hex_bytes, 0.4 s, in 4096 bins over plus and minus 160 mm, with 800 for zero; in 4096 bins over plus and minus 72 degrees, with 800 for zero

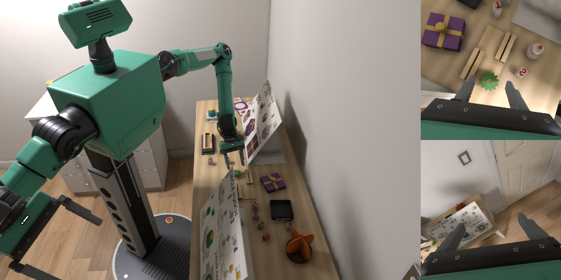R -288 484 291, 73 67 -14, -32 15 -94, 110. L 46 967 989, 13 88 -47, -96 -1 -28, 62. Base. Camera 1034, -5 63 78, 100 8 0

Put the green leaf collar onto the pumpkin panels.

80280080480080080000078580680B8008008006EF800800800
